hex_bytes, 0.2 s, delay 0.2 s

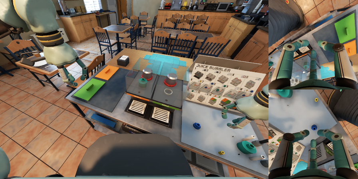R 453 404 187, -1 100 0, -99 -1 11, 28, tips 0 -22 147, 19 11 147, -19 11 147. L -253 251 303, 0 100 1, -93 0 37, 30, tips 0 23 147, 20 -11 147, -20 -12 147. Base. Camera 616, 0 72 70, 100 0 0

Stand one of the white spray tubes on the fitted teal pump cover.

91861A8B17FE80A7B8CCD8008008008008008008008008007FF7FC7FF800800800CA4800800800800800800800800800800800800
